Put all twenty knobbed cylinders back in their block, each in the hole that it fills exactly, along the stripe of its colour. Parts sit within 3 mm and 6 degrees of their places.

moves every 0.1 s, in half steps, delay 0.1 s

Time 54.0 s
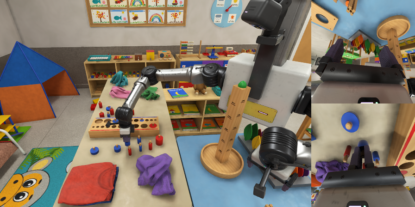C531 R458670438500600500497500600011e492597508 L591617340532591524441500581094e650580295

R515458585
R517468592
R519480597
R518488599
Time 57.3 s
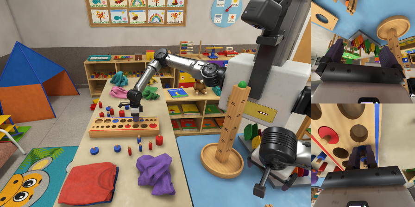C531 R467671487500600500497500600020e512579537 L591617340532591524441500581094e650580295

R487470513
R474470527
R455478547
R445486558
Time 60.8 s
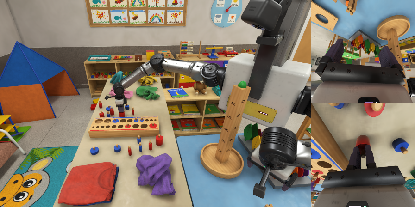C531 R436673518500600500497500600012e506586530 L591617340532591524441500581094e650580295

hold
R500492500
R500478500
R504460495
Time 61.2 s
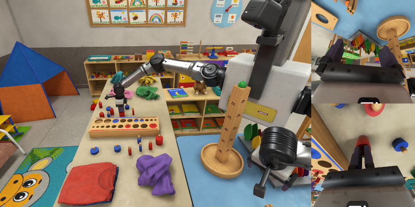C531 R436672518500600500497500600011e506586531 L591617340532591524441500581094e650580295

R511444485
R521434469
R534432448e528476530
R546440431
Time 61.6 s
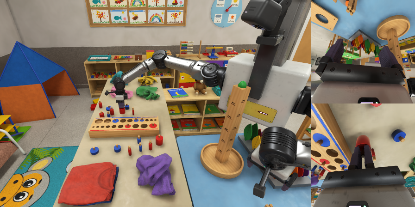C531 R439661514500600501497499600011e510581535 L591617340532591524441500581094e650580295

R554452417
R559468410
R562480407
R563490405
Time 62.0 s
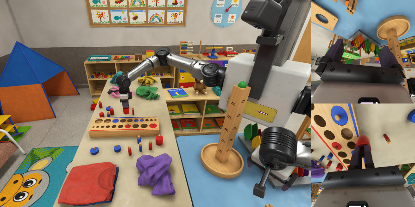C531 R451652497500600501497499600011e514577539 L591617340532591524441500581094e650580295

R562498407
R556506413
R549514426
R538520443
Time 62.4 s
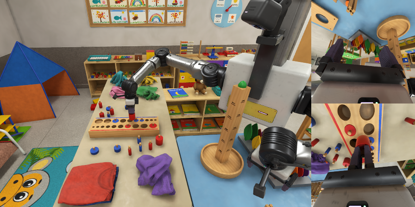C531 R463652479500600501497499600011e513577538 L591617340532591524441500581094e650580295

R526526460
R514526477
R508520490
R503512499
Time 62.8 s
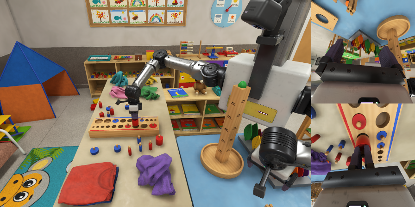C531 R468657471500600500497500600011e510580535 L591617340532591524441500581094e650580295

R499506502
hold
hold
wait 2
R500504500
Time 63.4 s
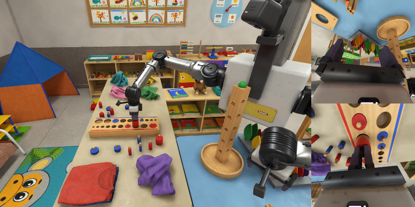C531 R468658472500600500497500600011e509580534 L591617340532591524441500581094e650580295

R498508499
R498512499
R500514500
R500522500
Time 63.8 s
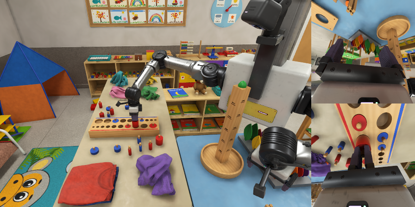C531 R467659472500600500497500600011e509581534 L591617340532591524441500581094e650580295

R500528500
R500530500
R500528500
R500524500
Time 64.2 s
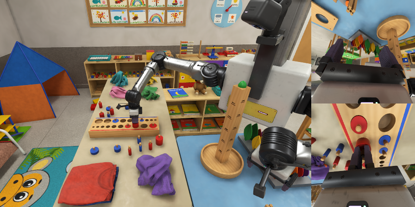C531 R467664472500600500497500600011e508582533 L591617340532591524441500581094e650580295

R500522500
R500522500
R500520500500500500510
R500512500499500502508
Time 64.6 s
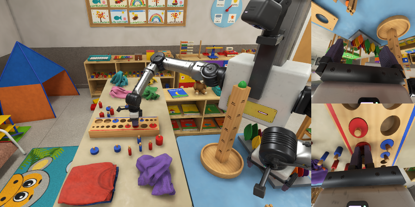C531 R467669472500600500497500600011e506584531 L591617340532591524441500581094e650580295

hold
hold
R500498500500500500506
R500486500
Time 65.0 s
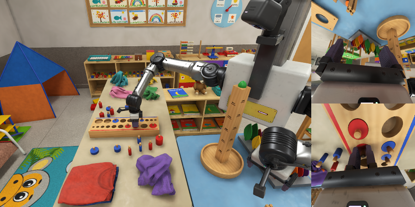C531 R467671471499600500497500600019e506584531 L591617340532591524441500581094e650580295

R499474497
R496468480501500504500
R495468456501500509500
R494476429500500513500
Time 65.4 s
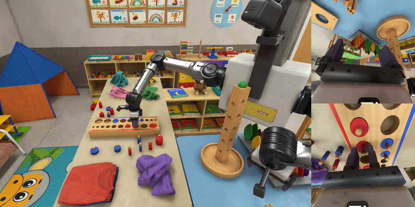C531 R467667470498600500497500600027e507583532 L591617340532591524441500581094e650580295

R489484410499500515500
R488492400498500512500
R487494397498500512500e458538436
R489498398500500513500e459534432
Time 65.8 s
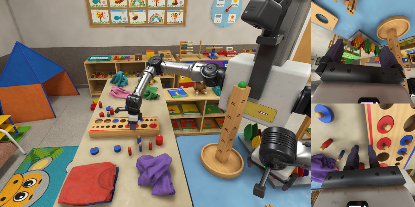C531 R466663456490600500497500600027e501589524 L591617340532591524441500581094e650580295

R490500400499500515500e462532429
R490502413499500515500e469528435
R491502425499500515500
R493502443500500513500
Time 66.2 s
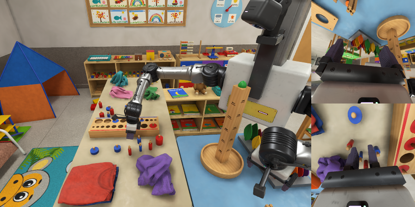C531 R463663433480598500497500600027e493596510 L591617340532591524441500581094e650580295

R495504456498500512500
R496506473
R498508487
hold
